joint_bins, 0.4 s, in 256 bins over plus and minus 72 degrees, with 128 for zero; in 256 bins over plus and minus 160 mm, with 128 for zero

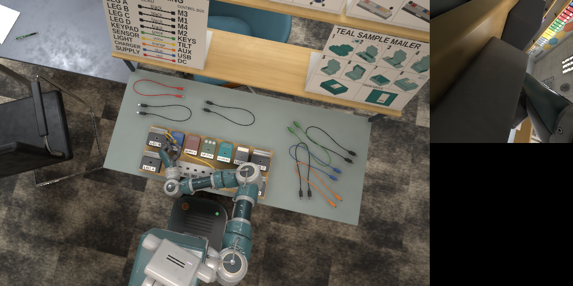R joints 62 7 -114 110 -24 -87 21, 457 160 931, 94 -23 -25, 24 97 -1, 5, tips 14 33 106, 18 60 109, 7 45 62, -10 43 56, -22 42 51. Torso joints 743. Base. Camera 294 -72 2155, 16 4 -99, 22 -98 -1

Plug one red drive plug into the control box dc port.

125 124 138 143 145 118 124 31 130 127 129 128 130 128 128 127 135 128 126 134 128 126 133 129 128 128 128
